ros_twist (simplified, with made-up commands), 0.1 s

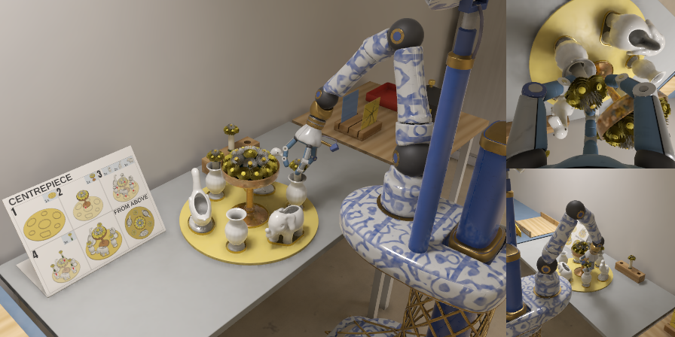R 422 56 180, 11 41 -90, 25 87 43, 49, tips 0 -32 146, 29 16 147, -28 16 146. Base. Camera -444 1310 1130, 54 -65 -53, -76 -65 1

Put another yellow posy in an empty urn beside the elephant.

twist: {linear: {x: -0.002, y: -0.004, z: -0.007}, angular: {x: 0.00, y: 0.00, z: 0.00}}
gripper: {position: 0.046}
thumb: {thumb_x: 0.000, thumb_y: 0.000, thumb_z: 0.000}
index: {index_x: 0.000, index_y: 0.000, index_z: 0.000}
middle: {middle_x: -0.009, middle_y: 0.013, middle_z: 0.005}
cmd_vel: {linear: {x: 0.000, y: 0.000}, angular: {z: 0.00}}
